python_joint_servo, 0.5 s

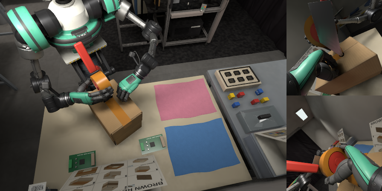R joints 10 19 2 118 98 -63 26, 424 -72 1128, -25 97 -6, 95 26 17, 96, tips 14 -7 123, 22 113 119, 5 113 123, -12 109 121, -29 107 101. L joints 57 35 -50 96 96 -67 -44, 473 4 1009, 1 -28 -96, -4 96 -28, 10, tips 15 -34 124, 21 -59 125, 4 -59 126, -12 -61 121, -27 -63 109. Torso joints 298. Base. Camera 866 -169 1711, -41 31 -86, 60 80 0
right.servo_j([0.182, 0.337, 0.040, 2.061, 1.706, -1.104, 0.458])
right.gripper.move(0.096)
right.move_thumb(0.014, -0.007, 0.123)
right.move_index(0.022, 0.113, 0.119)
right.move_middle(0.005, 0.113, 0.123)
right.move_ring(-0.012, 0.109, 0.121)
right.move_little(-0.029, 0.107, 0.101)
left.servo_j([0.997, 0.608, -0.876, 1.674, 1.683, -1.169, -0.764])
left.gripper.move(0.010)
left.move_thumb(0.015, -0.034, 0.124)
left.move_index(0.021, -0.059, 0.125)
left.move_middle(0.004, -0.059, 0.126)
left.move_ring(-0.012, -0.061, 0.121)
left.move_little(-0.027, -0.063, 0.109)
torso.move(0.298)
base.move(0.000, 0.000, 0.000)

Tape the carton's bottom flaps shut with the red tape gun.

right.servo_j([0.069, 0.319, 0.084, 2.161, 1.737, -1.106, 0.375])
right.gripper.move(0.089)
right.move_thumb(0.013, 0.024, 0.124)
right.move_index(0.019, 0.097, 0.124)
right.move_middle(0.005, 0.090, 0.126)
right.move_ring(-0.010, 0.102, 0.122)
left.servo_j([0.988, 0.605, -0.880, 1.664, 1.680, -1.164, -0.777])
left.gripper.move(0.017)
left.move_thumb(0.012, -0.027, 0.125)
left.move_index(0.021, -0.060, 0.126)
left.move_middle(0.004, -0.060, 0.126)
left.move_ring(-0.012, -0.061, 0.122)
